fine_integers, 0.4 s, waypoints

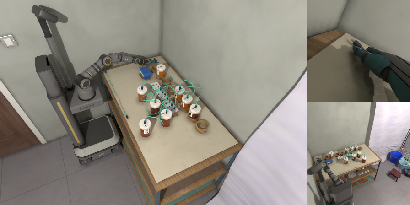R 744 158 -26, 31 23 -92, 94 -20 27, 41, tips 57 74 72, 29 123 78, 5 132 81. Base. Camera 58 -1353 1187, 30 61 -73, 90 -43 0
74372,15842,-2609,23373,19649,6202,4108,5746,7375,7249,2871,12254,7838,481,13232,8103,0,0,0

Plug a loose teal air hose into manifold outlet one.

69143,16473,-2659,23423,19661,6165,4047,5750,7377,7241,2894,12248,7857,396,13058,8339,52,10,0
